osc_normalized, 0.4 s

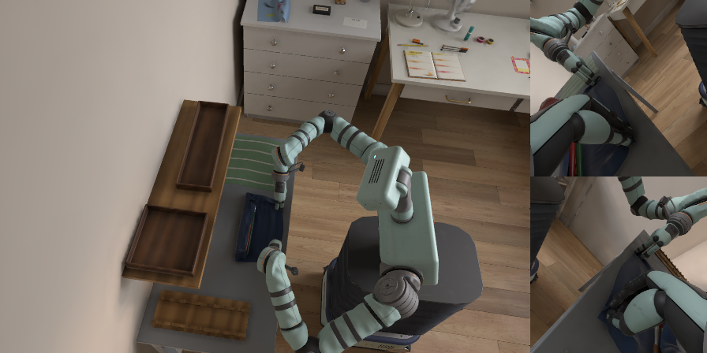R 505 -118 811, 0 1 -100, 2 100 1, 0, tips 14 35 102, 18 47 103, 3 48 103. L 502 91 813, 0 2 -100, -1 100 2, 0, tips 12 -34 106, 21 -39 105, 3 -42 106. Base. Camera 523 629 2111, 3 -55 -83, -99 -12 4

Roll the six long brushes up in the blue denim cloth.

[0.040, 0.006, 0.130, -0.010, -0.041, 0.009, 1.00, -0.004, 0.010, -0.005, -0.004, -0.007, 0.001, 0.000, 0.000, 0.000, 0.039, 0.001, 0.125, -0.003, -0.048, 0.013, 1.00, 0.000, 0.000, 0.000, 0.000, 0.000, 0.000, 0.000, 0.000, 0.000, 0.000, 0.000, 0.000]
